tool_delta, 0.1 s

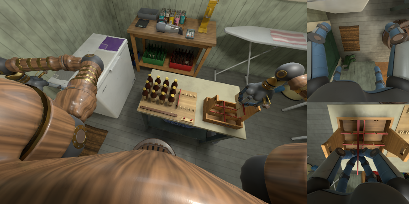R 625 632 329, 4 100 -2, -50 4 87, 6, tips 0 -13 178, 13 1 178, 1 12 178, -11 -2 178. L -739 641 382, 0 100 -1, 90 0 44, 195, tips 0 110 179, 110 0 179, 0 -110 179, -110 0 179. Base. Camera 879, 0 89 46, 100 0 0

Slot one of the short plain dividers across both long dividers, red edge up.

R483478540500500501494t500512493i482494489m495481488r517506489 L500500500 B500500500
